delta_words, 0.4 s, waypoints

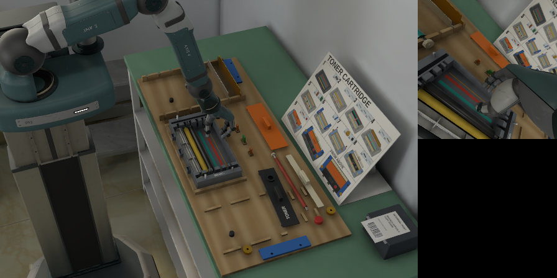R 19 1294 1317, -24 97 -9, 91 26 33, 37, tips 15 21 124, 24 73 126, 6 73 126. Base. Camera 1386, 0 71 71, 100 0 0

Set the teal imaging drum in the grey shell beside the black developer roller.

R right 27 up 9 away 10 tipaway 5 tipright 13 close 1t500500500m500499500 B500500500
